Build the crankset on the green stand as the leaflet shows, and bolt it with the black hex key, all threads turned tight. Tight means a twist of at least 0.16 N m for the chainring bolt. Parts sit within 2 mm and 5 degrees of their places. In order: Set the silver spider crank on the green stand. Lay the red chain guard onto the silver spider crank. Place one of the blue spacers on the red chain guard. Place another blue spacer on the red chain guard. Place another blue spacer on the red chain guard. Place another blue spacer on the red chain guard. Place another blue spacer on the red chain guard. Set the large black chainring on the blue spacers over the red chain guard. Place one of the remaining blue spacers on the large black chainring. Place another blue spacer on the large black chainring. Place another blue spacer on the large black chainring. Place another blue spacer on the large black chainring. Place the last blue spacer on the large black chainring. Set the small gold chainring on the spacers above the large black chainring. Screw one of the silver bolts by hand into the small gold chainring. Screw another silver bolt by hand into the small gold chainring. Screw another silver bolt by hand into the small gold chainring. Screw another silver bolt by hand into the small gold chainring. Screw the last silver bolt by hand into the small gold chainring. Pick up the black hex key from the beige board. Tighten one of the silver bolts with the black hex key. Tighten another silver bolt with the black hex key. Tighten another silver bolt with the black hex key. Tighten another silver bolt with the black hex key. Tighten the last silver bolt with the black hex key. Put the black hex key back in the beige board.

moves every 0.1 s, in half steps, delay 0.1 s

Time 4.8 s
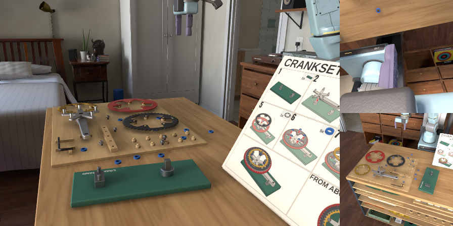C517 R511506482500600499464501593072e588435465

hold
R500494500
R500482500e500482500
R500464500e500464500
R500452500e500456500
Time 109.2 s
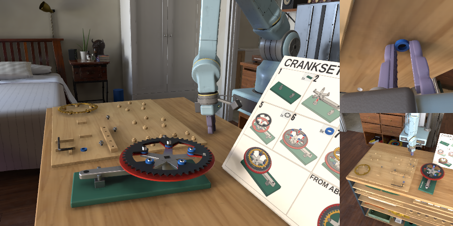C517 R530580465512599496541499591015e535448473

R490466480500498500500
R479462459500494500500
R467464436500492500500
R456466417500490500500
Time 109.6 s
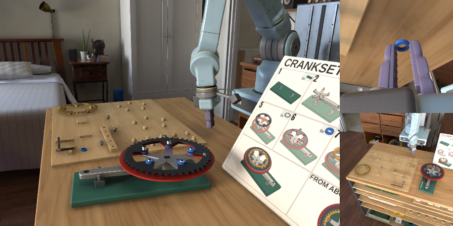C517 R527573459512599496538499592015e545444467

R451470408500488500500
R450474407500488500500
R450474407500490500500
R451476406500490500500
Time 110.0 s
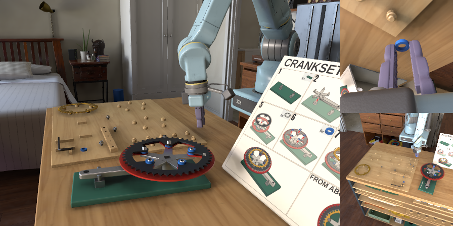C517 R516567439513599497530499595015e551448457

R450474407498488501500
R451476408498488501500
R454478413498490501500
R458480420500492500500
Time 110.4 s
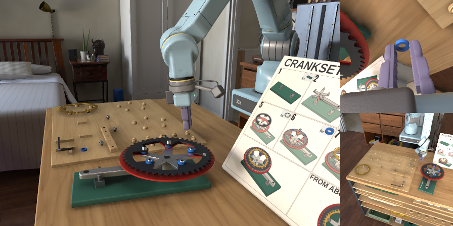C517 R505561420513599498522499597015e550456450

R463486431500492500500
R470492443498492501500
R478504457
R484512470500496500500
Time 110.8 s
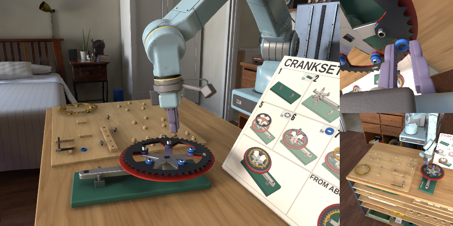C517 R498558406513599499516499599015e547465446

R491510485500498500500
hold
hold
R500500500
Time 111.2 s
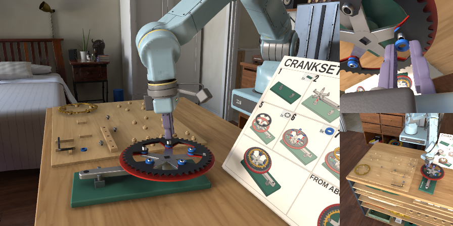C517 R496560403513599499516499599015e546467445

hold
hold
R500508500
R501514497
R501516497
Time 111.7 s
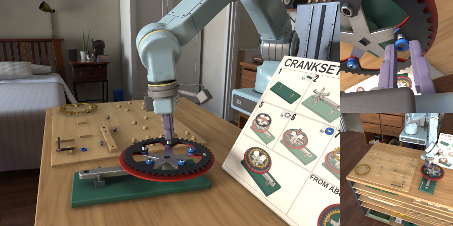C517 R496562403513599499516499599015e546468444

R500514500
R500510500
R500508500
hold
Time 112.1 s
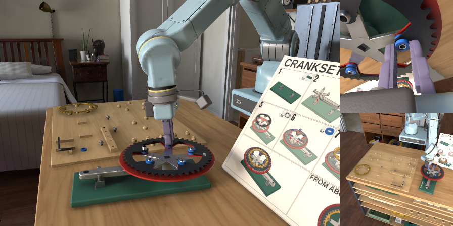C517 R496564403513599499516499599015e545469444

hold
hold
R500500500500500500510
R500500500500500500506
hold
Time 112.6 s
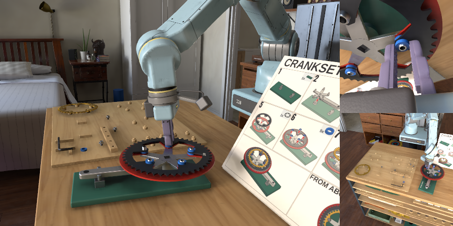C517 R496564403513599499516499599022e545469444

hold
R499498498
R500494496
R498486497
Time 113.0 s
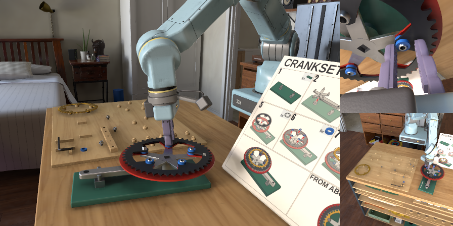C517 R496564402513599499516499599022e545469444

R499476498
R487474506501496502500
R464480515500488504500
R435494524500480507500
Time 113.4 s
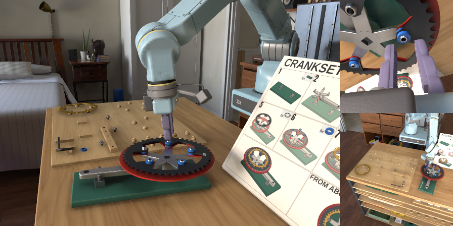C517 R494559403512599499513499599022e544468445

R412510533500472512500
R401522537499468514500
R398526537499468514500
R395526536498468515500
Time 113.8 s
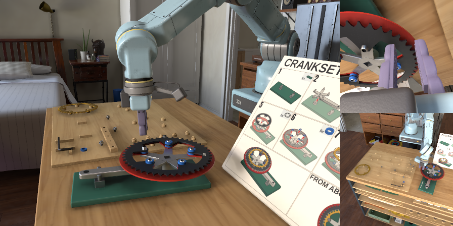C517 R475561410503600501492500600022e533476450

R400528536498468515500
R406526534497470514500
R415526529496474512500
R422524527496476512500
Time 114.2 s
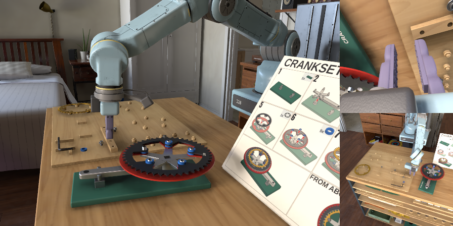C517 R454567418494600499469499595022e522486456

R434524522495480510500
R449524517495484508500
R463528513496488505500
R478522506498494504500
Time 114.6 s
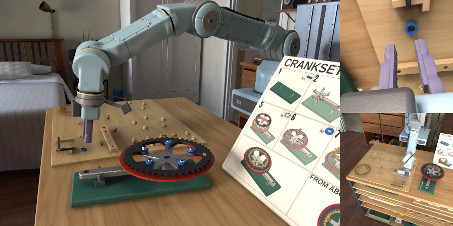C517 R441573422488599494456500590022e515496462

hold
hold
hold
R500502500
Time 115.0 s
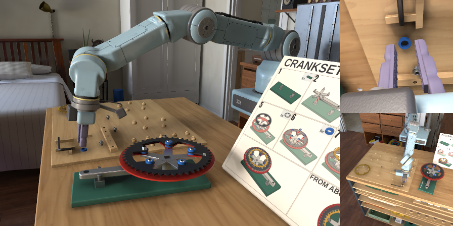C517 R439575423487599494455500589022e515497462

hold
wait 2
R500516500
R498528501500500500490
R499524503
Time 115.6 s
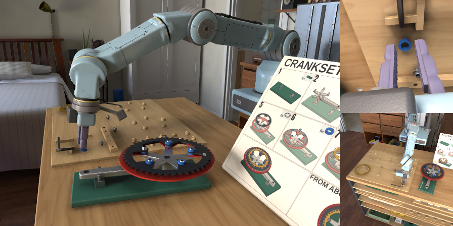C517 R439578423487599494455500589019e514499462

hold
R500500500500500500493
hold
hold
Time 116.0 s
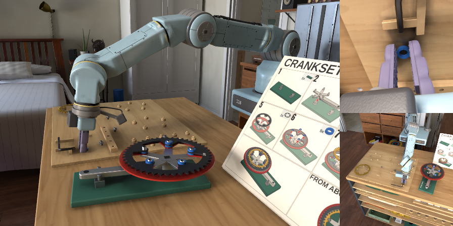C517 R439579423487599494455500589015e514500462

R500500500500500500504
hold
hold
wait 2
R500490500
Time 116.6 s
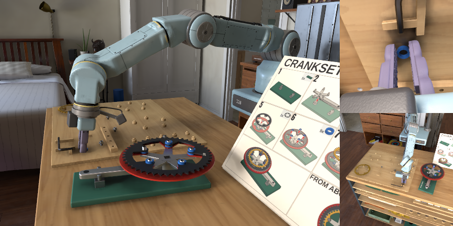C517 R439579423487599494455500589015e514500462

R503478498
R517468490500502500500
R533464477500506500500
R551464464502510499500
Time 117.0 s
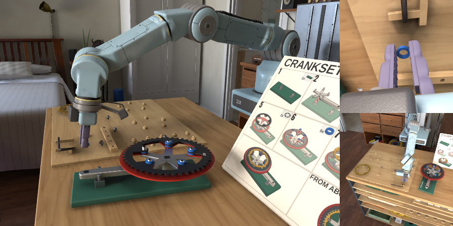C517 R443573421486599494456500590015e517493460

R566466455502512499500
R575468447500512500500
R577470446500512500500
R575470447500514500500e561460458
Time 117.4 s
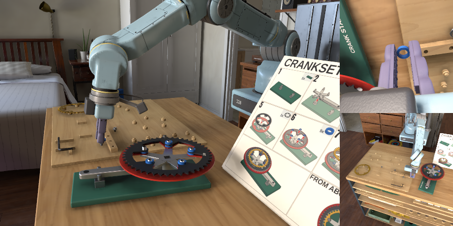C517 R458566410486599495465500594015e528481452

R575472449500514500500
R568476454502512499500
R559480459502510499500
R551486464500508500500
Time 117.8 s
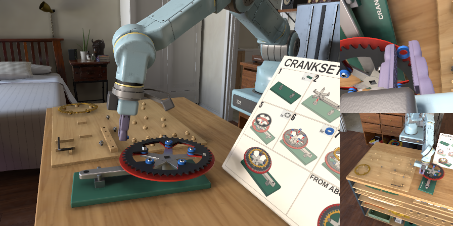C517 R472560400486599497474499597015e540475445

R545490470500508500500
R535500476500506500500
R525508483500504500500
R513508490
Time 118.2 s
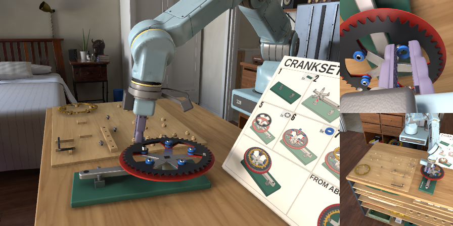C517 R480560394485599498479499598015e545474441

hold
R500500500
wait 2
R502506499
R502514499
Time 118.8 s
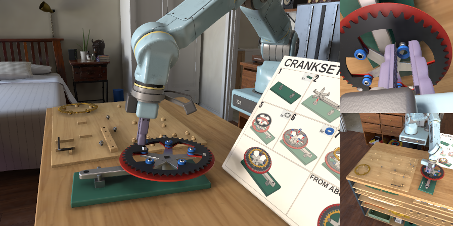C517 R481560394485599498479499598015e546474441

R502518499
R500514500
R500510500
R500508500
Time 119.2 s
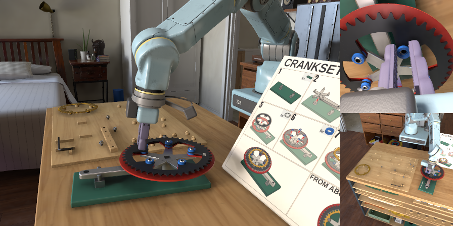C517 R481563394485599498479499598015e545476440

hold
R500502500
hold
hold
R500500500500500500510
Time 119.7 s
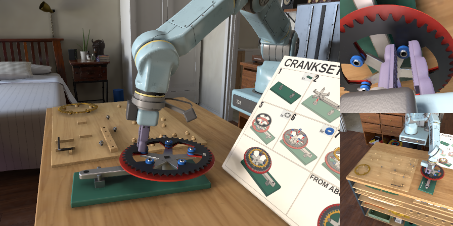C517 R481564394485599498479499598015e545476440

R500500500500500500507
hold
hold
R500498500
R501494497
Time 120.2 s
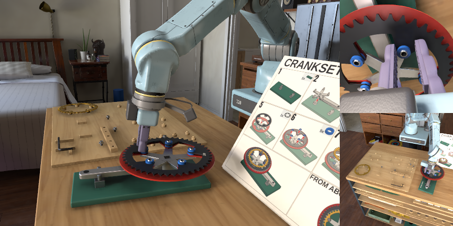C517 R481564394485599498479499598022e545476440

R502486496
R502476499
R494474513500506500500
R483478534501514497500
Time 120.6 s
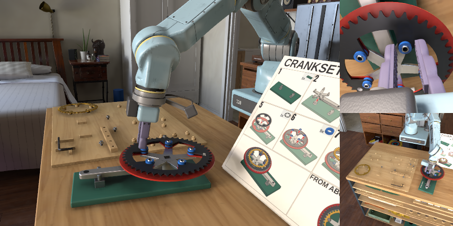C517 R481560394485599498480499598022e546474441

R471486560501524497500
R460496581501534497500
R455504591501540497500
R452508598501542497500
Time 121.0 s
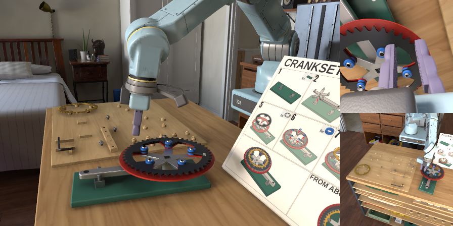C517 R473559410487599501504499600022e542470446

R454510597498540497500
R453508599498540497500
R454508597501540497500
R454510597501542497500
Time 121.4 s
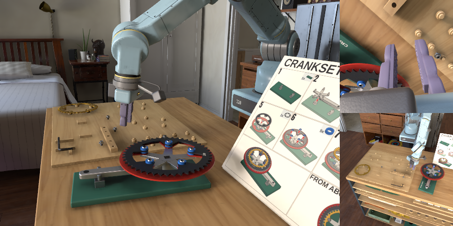C517 R465560429490599503530500595022e535468453

R455512598500542496500
R455510596498540497500
R454508594499540498500
R454510597499540498500e462516533
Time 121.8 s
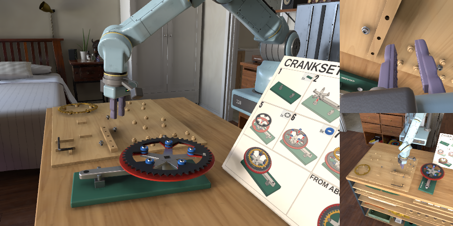C517 R455562450494600505558499581022e526470461

R454510597499540498500e460520534
R454508597497542499500e459522540
R454510594496542498500
R454510594496540498500
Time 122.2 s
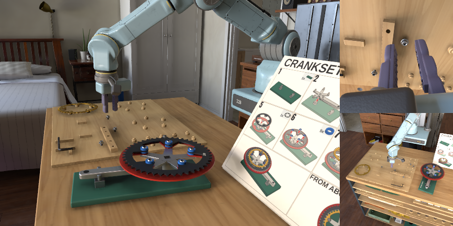C517 R445564471497600505580499560022e517475470

R454510597499540498500
R454510597497540499500
R453510592497540499500
R454508594497540499500
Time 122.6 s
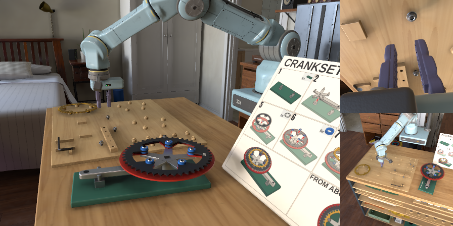C517 R435567492500600504595499532022e508482482

R459510586497536499500
R462510580497534499500
R465512569498530501500
R469512561498526501500
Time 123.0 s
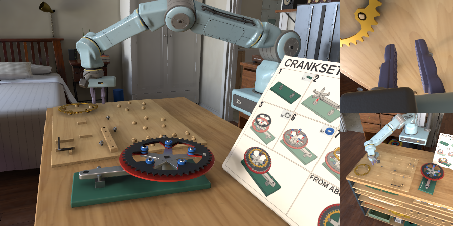C517 R427568510501600502600499506022e501491495

R477516550498520501500
R483520534498514501500
R489518521498508501500
R495508508500504500500
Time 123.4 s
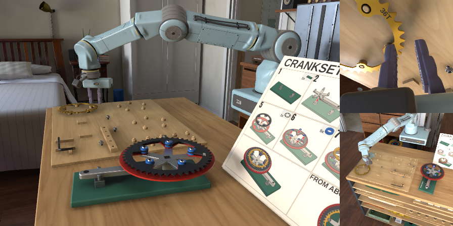C517 R422572519501600501600499492022e498498503

R499502503
hold
hold
hold
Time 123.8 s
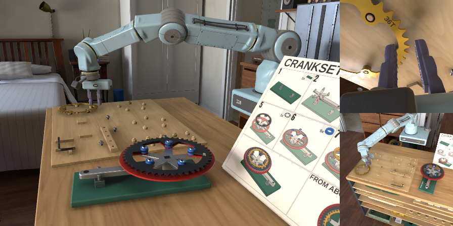C517 R422573520501600501600499491022e498499503

hold
R500510500
R500520500
R500522500
R502516499
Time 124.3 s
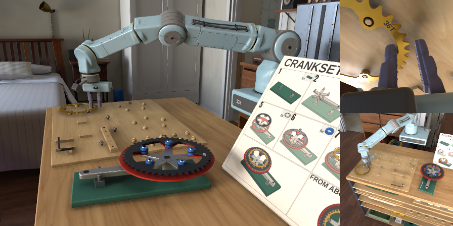C517 R422576520501600501600499491022e498501503

R502510499
R500504500
hold
R501500502500500500478
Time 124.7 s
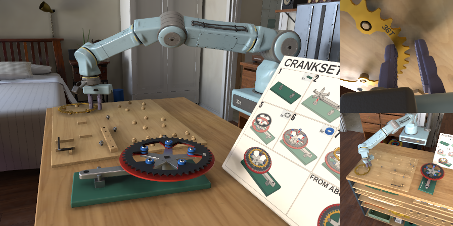C517 R422577520501600501600499491022e498501503

R500500500
hold
hold
hold
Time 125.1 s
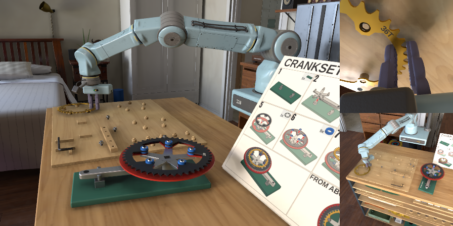C517 R422577520501600501600499491012e498501503

hold
R500486500
R500470500
R500464500
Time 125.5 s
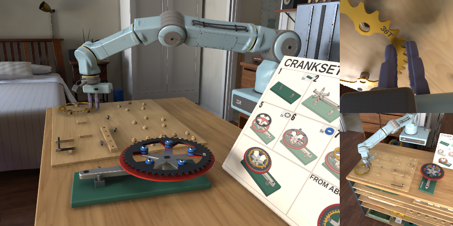C517 R422574520501600501600499491012e498499503

R500470500
R500482500
hold
hold
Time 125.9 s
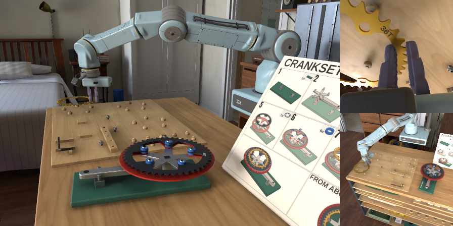C517 R422570520501600501600499491012e498497503

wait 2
B500504500
B500515500
B500530500
B500543500
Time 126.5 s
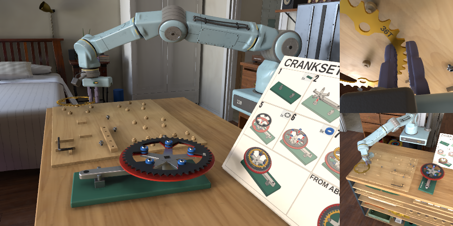C517 R423570517501600501600499491012e501497497

B500551500
B500555500
B500552500
B500544500
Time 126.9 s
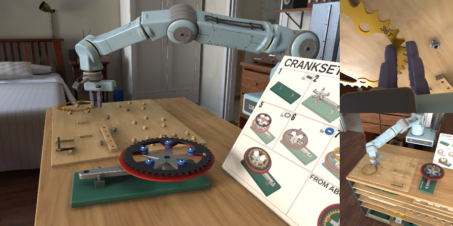C517 R431570495501600501600499491012e509497476

B500532500
B500518500
hold
hold
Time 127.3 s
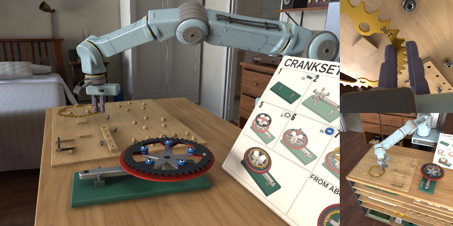C517 R436570484501600501600499491012e512497467

hold
hold
hold
hold
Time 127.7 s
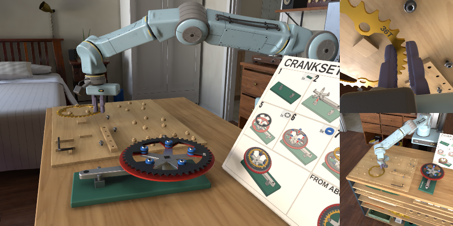C517 R435570485501600501600499491012e512497467

R500482500
R500464500
R500456500
R502460496500498500500
